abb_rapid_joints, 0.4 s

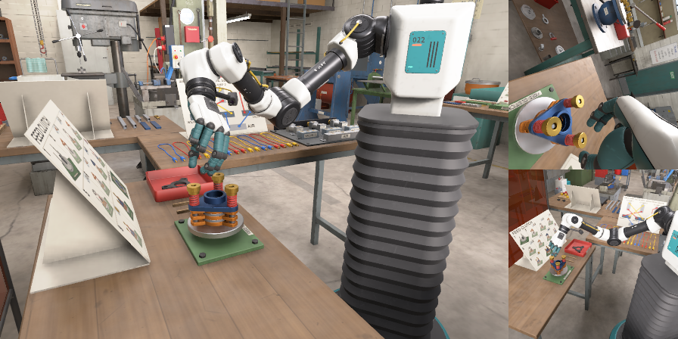R joints 38 34 84 58 -85 -72, 593 -399 162, 41 -19 -89, 42 91 0, 38, tips 15 20 124, 24 73 125, 6 73 125, -10 40 66, -22 40 59. Torso joints 397. Base. Camera 1135 -44 373, -87 -38 -33, -40 92 1
MoveAbsJ [37.7,34.4,84.2,58.0,-85.1,-72.0], vmax, fine, tool0;
g_MoveTo 37.7;
Set_thumb [15.0,20.3,124.2];
Set_index [23.9,73.1,125.2];
Set_middle [6.2,73.0,125.2];
Set_ring [-9.7,40.2,65.8];
Set_little [-21.7,39.5,59.0];
Set_torso [396.5];
Set_base [0.0,0.0,0.0];

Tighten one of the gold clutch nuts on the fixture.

MoveAbsJ [42.9,35.3,73.9,67.8,-88.7,-94.3], vmax, fine, tool0;
Set_thumb [15.1,20.1,124.2];
Set_index [23.8,72.3,125.2];
Set_middle [6.2,72.6,125.2];
Set_ring [-9.7,39.8,66.2];
Set_little [-21.4,39.4,58.4];
Set_base [-0.1,0.0,0.0];
